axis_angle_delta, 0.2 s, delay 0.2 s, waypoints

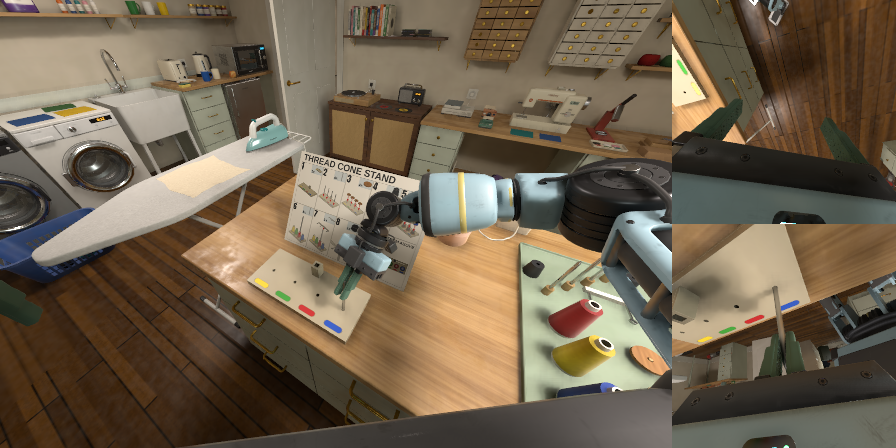R 417 -48 112, -40 48 -78, -77 -64 0, 7. L 281 396 310, 0 0 -100, -43 90 0, 110. Base. Camera 147 -8 565, 74 -7 -67, -10 -100 0

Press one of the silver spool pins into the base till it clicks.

right position: 0.0 -0.1 0.2; rotation: -0.90 -0.43 0.02 0.2; gripper: 2.6
left position: 0.0 0.0 0.1; rotation: -0.93 0.33 -0.18 0.3
base: 0.0 0.0 -0.1
